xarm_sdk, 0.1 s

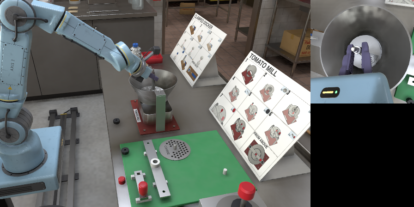R 594 58 179, 70 31 -64, 40 -92 0, 17. Base. Camera 381 -883 660, 19 83 -53, 98 -22 0
arm.set_servo_cartesian([593.9, 57.7, 178.8, -179.8, -49.9, 23.6])
arm.set_gripper_position(202)
base.move(0.0, 0.0, 0.0)

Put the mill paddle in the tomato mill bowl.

arm.set_servo_cartesian([594.3, 57.1, 179.5, -179.8, -49.9, 23.6])
arm.set_gripper_position(290)
